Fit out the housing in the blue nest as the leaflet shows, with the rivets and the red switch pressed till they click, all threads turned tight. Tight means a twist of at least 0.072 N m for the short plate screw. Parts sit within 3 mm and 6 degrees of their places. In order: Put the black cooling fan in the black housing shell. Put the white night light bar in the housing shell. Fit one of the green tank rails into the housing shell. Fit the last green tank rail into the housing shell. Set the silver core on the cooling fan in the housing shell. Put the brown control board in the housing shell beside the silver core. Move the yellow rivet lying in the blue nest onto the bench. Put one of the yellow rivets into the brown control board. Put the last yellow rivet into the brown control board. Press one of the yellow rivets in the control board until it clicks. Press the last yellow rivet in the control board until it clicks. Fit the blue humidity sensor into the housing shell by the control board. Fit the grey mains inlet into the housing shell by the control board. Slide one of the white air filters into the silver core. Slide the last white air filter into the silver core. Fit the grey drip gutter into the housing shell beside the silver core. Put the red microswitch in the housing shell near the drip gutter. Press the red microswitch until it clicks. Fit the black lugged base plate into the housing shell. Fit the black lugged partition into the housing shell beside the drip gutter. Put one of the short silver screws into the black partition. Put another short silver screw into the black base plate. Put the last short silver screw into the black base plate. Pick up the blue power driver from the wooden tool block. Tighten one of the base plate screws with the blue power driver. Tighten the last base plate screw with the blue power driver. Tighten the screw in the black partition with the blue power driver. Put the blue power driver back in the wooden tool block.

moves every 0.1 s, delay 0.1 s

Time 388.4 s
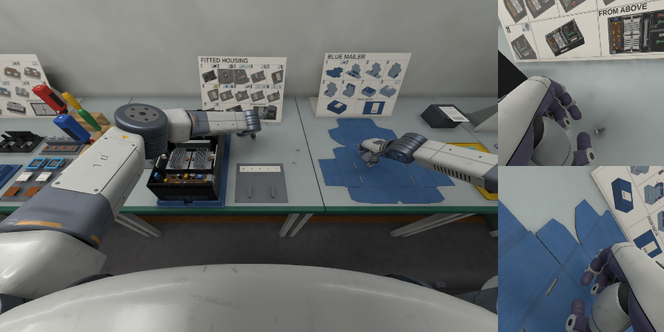C554 R622645360525597503487500599009t517530607i518564608m506544574r490540566l479539560e635559265 L502645394525596512553496415008t518470606i518436608m506457574r490460566l478461560e440568320 E500554

L507515506501498501500e519509498
L508518505500498501500
L505515503
L501515501
L499514500
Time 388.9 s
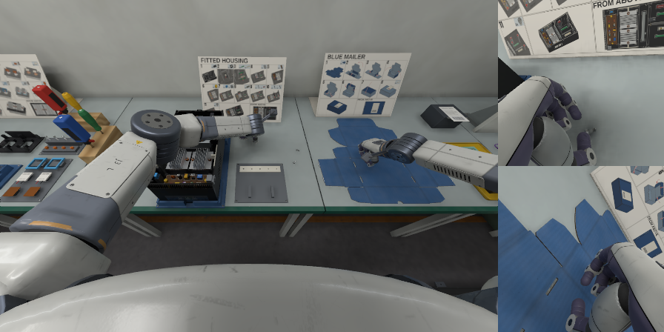C554 R622645360525597503487500599009t517530607i518564608m506544574r490540566l479539560e634559265 L504651396524596513555497416008t518470606i518436608m506457574r490460566l478461560e447572319 E500554

L500514500
L500513500
hold
L500503500
hold
